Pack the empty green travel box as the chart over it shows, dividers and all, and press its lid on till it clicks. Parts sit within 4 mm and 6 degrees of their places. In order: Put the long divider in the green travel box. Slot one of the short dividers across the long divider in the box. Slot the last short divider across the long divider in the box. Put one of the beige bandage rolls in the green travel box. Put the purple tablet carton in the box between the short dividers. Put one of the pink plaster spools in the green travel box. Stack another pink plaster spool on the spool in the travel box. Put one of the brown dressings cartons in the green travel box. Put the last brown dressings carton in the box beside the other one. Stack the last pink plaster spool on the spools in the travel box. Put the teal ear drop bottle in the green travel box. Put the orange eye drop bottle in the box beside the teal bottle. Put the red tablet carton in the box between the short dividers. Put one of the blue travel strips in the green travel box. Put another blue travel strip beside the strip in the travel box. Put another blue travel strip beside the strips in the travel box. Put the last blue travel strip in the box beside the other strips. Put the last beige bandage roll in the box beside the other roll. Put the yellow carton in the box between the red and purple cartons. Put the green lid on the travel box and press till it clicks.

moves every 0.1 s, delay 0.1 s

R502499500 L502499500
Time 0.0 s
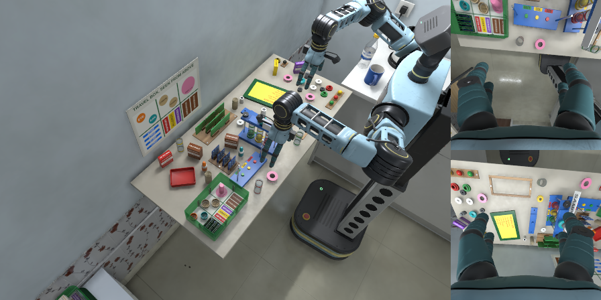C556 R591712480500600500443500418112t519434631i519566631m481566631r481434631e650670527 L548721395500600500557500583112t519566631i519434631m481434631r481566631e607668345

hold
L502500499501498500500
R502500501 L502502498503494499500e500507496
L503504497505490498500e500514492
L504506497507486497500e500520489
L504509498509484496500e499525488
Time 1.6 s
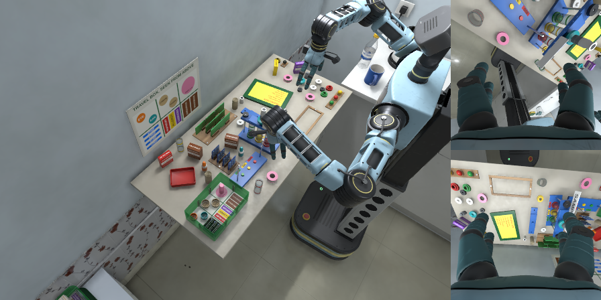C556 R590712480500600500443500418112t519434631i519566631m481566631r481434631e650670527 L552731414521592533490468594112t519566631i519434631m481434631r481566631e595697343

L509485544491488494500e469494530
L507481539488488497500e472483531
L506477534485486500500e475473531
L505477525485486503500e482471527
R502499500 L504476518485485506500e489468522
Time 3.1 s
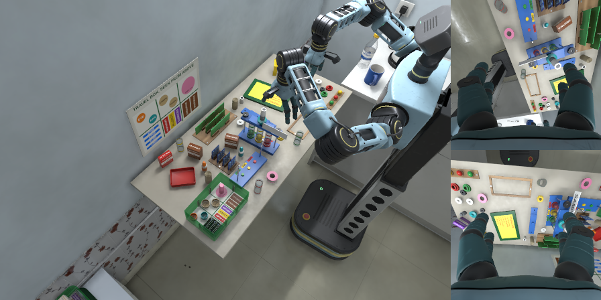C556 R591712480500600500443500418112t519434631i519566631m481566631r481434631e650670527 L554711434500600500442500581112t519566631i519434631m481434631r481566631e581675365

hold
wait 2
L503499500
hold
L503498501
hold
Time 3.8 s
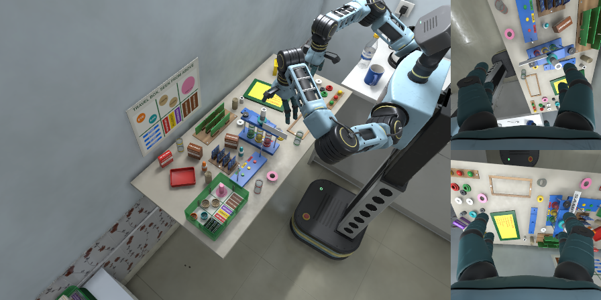C556 R591712480500600500443500418112t519434631i519566631m481566631r481434631e650670527 L554711435500600500442500582112t519566631i519434631m481434631r481566631e581675366

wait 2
L502500500
R501500500500500501500
R497500500500500503500
R492500500499500507500
R485500500498499512500
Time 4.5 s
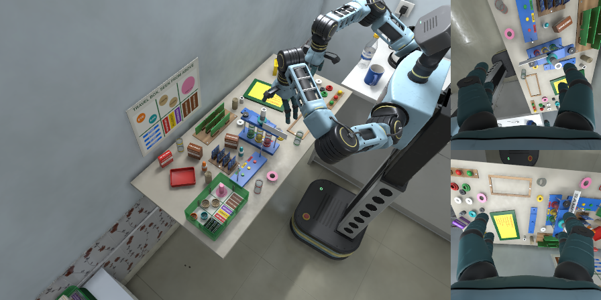C556 R590712480499600500443500418112t519434631i519566631m481566631r481434631e650670527 L554711435500600500442500582112t519566631i519434631m481434631r481566631e581675366

R477499499497498518500e505498507
R471497497497496524500e507496508
R465493496496494529500e509495510
R462487493495491533500e511495512
R461479490495488537500e513495514
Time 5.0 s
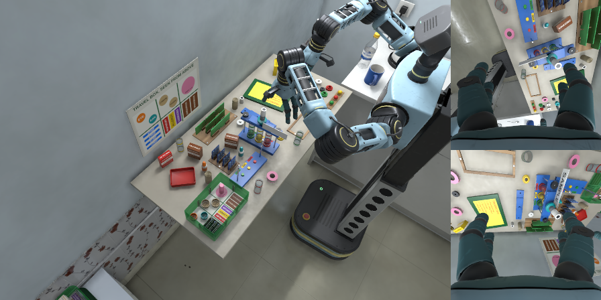C556 R578712480472596496449482416112t519434631i519566631m481566631r481434631e653669530 L554711435500600500442500582112t519566631i519434631m481434631r481566631e581675366

R464470484494484540500e515495515
R471462477494479543500e516496517
R482456469493474544500e518496518
R497452461492469545500e518498518
R514452454489465543500e517501518
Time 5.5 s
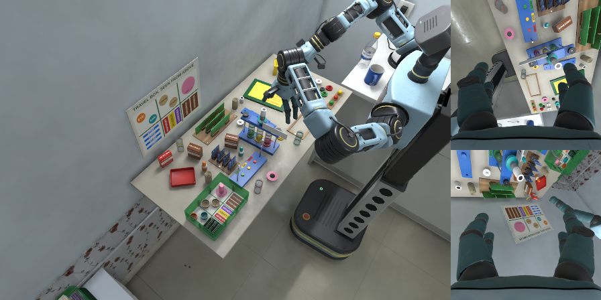C556 R561698472426564477491457410112t519434631i519566631m481566631r481434631e659666536 L554711435500600500442500582112t519566631i519434631m481434631r481566631e581675366

R529456450485462538500e514506518
R542465451479459530500e507512517
R550478457475456517500
R556494467478453503500e495525512
R557506480487454493500e494524509
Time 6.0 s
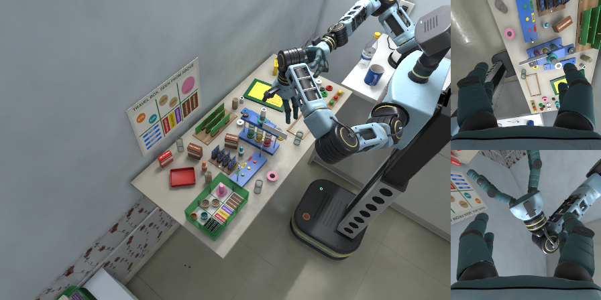C556 R572680450433511427560451437112t519434631i519566631m481566631r481434631e665669543 L554711435500600500442500582112t519566631i519434631m481434631r481566631e581675366

R558517495500457488500e496518507
R558526511516461486500e501510506
R556532529530466487500e507501506
R549537548542474488500e512494506
R539538566550484489500e515490506
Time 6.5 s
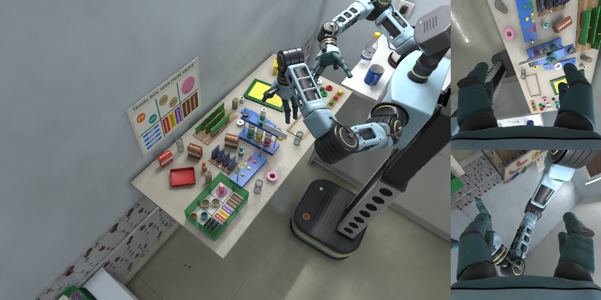C556 R597687447490520402577439480112t519434631i519566631m481566631r481434631e665676547 L554711435500600500442500582112t519566631i519434631m481434631r481566631e581675366

R528534581555495490500e517488506
R517525591556505492500e517487504
R511515595554513493500e516487503
R507504593550519494500e514489502 L502499500
R507495586544523495500e512490501
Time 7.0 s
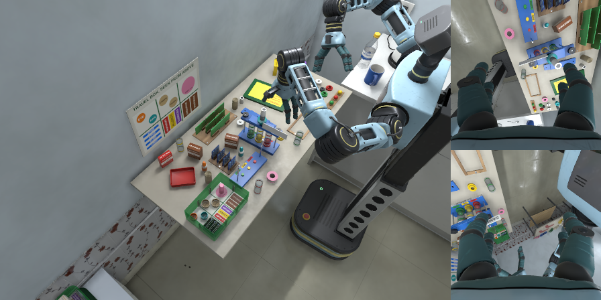C556 R610702482505582443568455442112t519434631i519566631m481566631r481434631e673671550 L554711435500600500442500582112t519566631i519434631m481434631r481566631e581675366

R507489575538524497500e510492500
R508485562531522498500e508493500
R508486548524518499500e506495500
R507488533517513500500e504496500
R505493519510508500500
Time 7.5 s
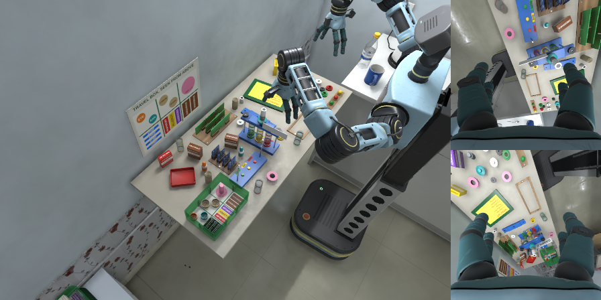C556 R613698514500600492541492409112t519434631i519566631m481566631r481434631e679668551 L554711435500600500442500582112t519566631i519434631m481434631r481566631e581675366

hold
hold
hold
hold
hold
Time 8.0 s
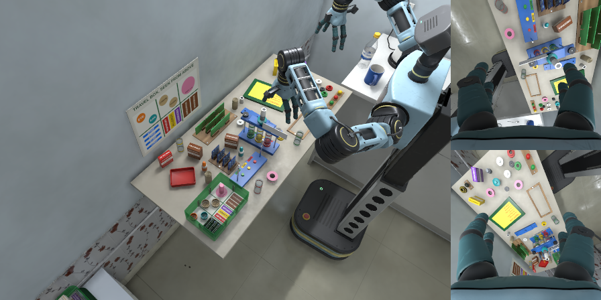C556 R614697519501600500534500406112t519434631i519566631m481566631r481434631e679667551 L554711435500600500442500582112t519566631i519434631m481434631r481566631e581675366

R503499500
hold
R503499500
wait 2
Rt500511500i500489500m500489500r500511500 L502493497
Rt500512500i500488500m500488500r500512500 L502489492
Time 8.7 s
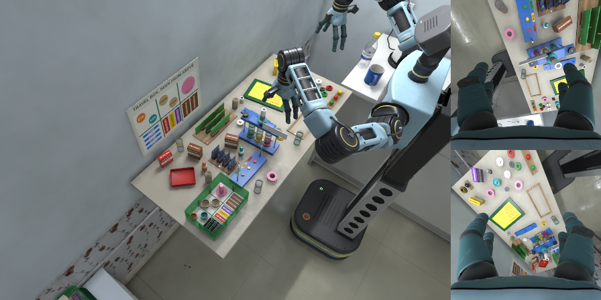C556 R615697519501600500535500406112t519435631i519565631m481565631r481435631e680667551 L554711435500600500442500582112t519566631i519434631m481434631r481566631e581675366

Rt500511500i500489500m500489500r500511500 L504493480
Rt500511499i500490499m500490499r500510499 L506504467
Rt500511500i500489500m500489500r500511500 L510516453
Rt500511500i500489500m500489500r500511500 L514523445
Rt500512500i500488500m500488500r500512500 L515524447
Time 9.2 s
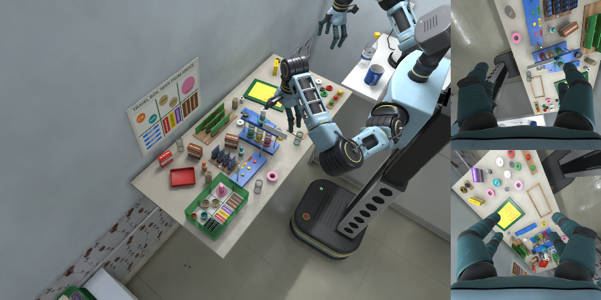C556 R615697520501600500535500406076t519455631i519547631m481547631r481453631e680667551 L556712422500600500442500582112t519566631i519434631m481434631r481566631e584681358

Rt500512500i500489500m500489500r500511500 L515522453500500499500
Rt500512500i500489500m500489500r500511500 L513517462
Rt500512500i500488500m500488500r500512500 L509511473e515525486
Rt500512500i500488500m500488500r500512500e499499499 L506506481e513508490
Rt500506500i500488500m500488500r500512500 L504503486e511501493
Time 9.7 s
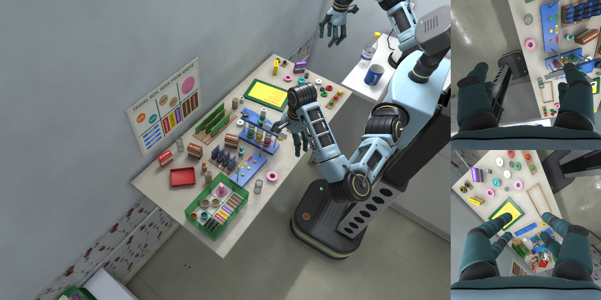C556 R615696519501600500535500406041t519473631i519531631m481531631r481469632e680667551 L560720404500600501442499581112t519566631i519434631m481434631r481566631e593699344

R502500500t500504500i500494500m500494500r500506500 L504502488499500500500e511498493
Ri500498499m500498499r500502499 L503500491e507499496
Rt500506499i500493498m500493498r500507498 Le503499499
Rt500501500i500498500m500498500r500502500
Rt500499500
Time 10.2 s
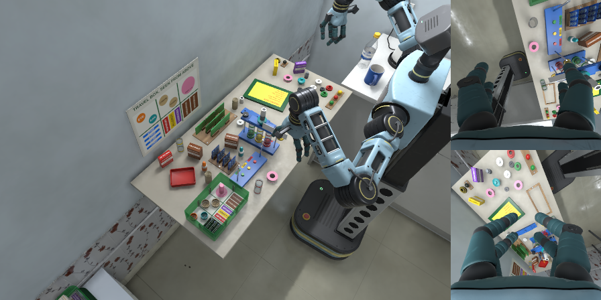C556 R615697519501600500535500406023t519481631i519520630m481520630r481480630e680667551 L561721400500600501442500581112t519566631i519434631m481434631r481566631e597700342

hold
hold
B503504503
B508512510
B515521517
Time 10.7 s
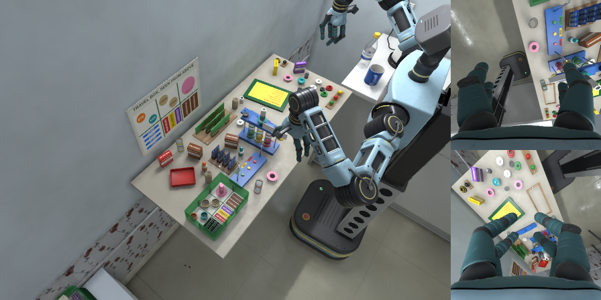C556 R614696519500600500535500406025t519479631i519521631m481521631r481479631e679667551 L561720399500600500442500581112t519566631i519434631m481434631r481566631e597700341

B520529524
L495503496 B525537530
B529544536
B533549540
B536553543
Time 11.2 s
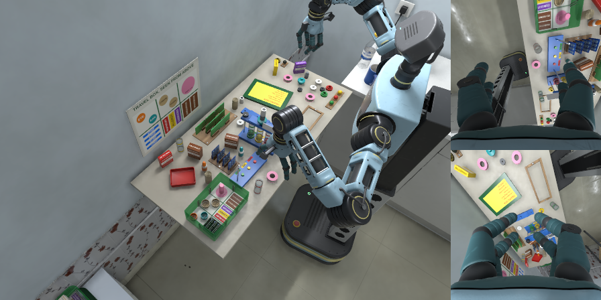C556 R585697503501600500545500411025t519479631i519521631m481521631r481479631e650667542 L544721378500600500433500575112t519566631i519434631m481434631r481566631e588700326

B538557546
B538559547
B538559548
B538557547
B537555545
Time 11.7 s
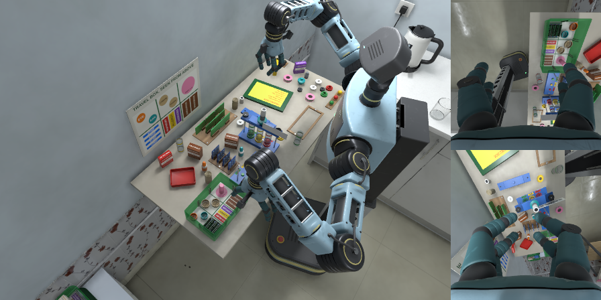C556 R542697469501600500559500419025t519479631i519521631m481521631r481479631e601667520 L523721340500600501422500562112t519566631i519434631m481434631r481566631e575700297

B534551541
B530546537
B527540533
B522533527
B517525520
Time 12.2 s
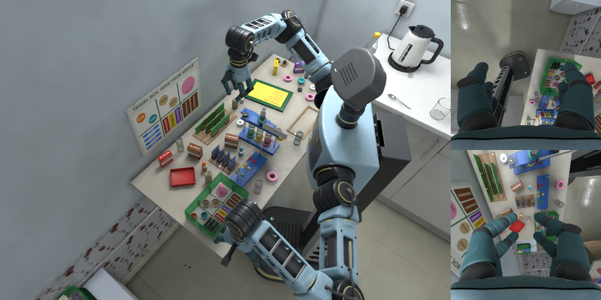C556 R512697437501600501570500428025t519479631i519521631m481521631r481479631e561667495 L511721306500600501414500551112t519566631i519434631m481434631r481566631e569700270

B511516513
B506507507
hold
hold
hold
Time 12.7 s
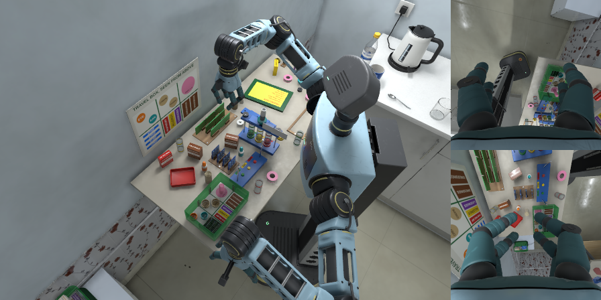C556 R506697429500600500572500431025t519479631i519521631m481521631r481479631e550667487 L509721299500600501412500548112t519566631i519434631m481434631r481566631e567700262

hold
hold
R499498503500496500500t500505500i500495500m500495500r500506500
R498498511500491500500e505498504
R495510524500481500500t500505500i500494500m500494500e508504512
